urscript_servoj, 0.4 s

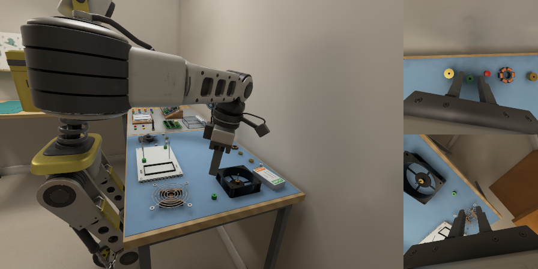R joints 95 75 -100 109 -83 89 62, 367 -348 153, -13 7 -99, -48 -88 0, 25. L joints 82 15 -112 52 -94 44 30, 645 121 30, 40 -10 -91, -24 -97 0, 33. Torso joints 431. Base. Camera 190 -723 399, 32 88 -36, 94 -33 5
servoj([1.6502, 1.3138, -1.7419, 1.9027, -1.4519, 1.5469, 1.0850]) # right
rq_move(196) # right
servoj([1.4301, 0.2651, -1.9600, 0.9063, -1.6342, 0.7726, 0.5247]) # left
rq_move(179) # left
set_torso([0.431])
set_base([0.000, 0.000, 0.0000])

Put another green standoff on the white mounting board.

servoj([1.4024, 0.2512, -1.9594, 0.8723, -1.6361, 0.7532, 0.5120]) # left
set_base([0.000, 0.000, 0.0002])
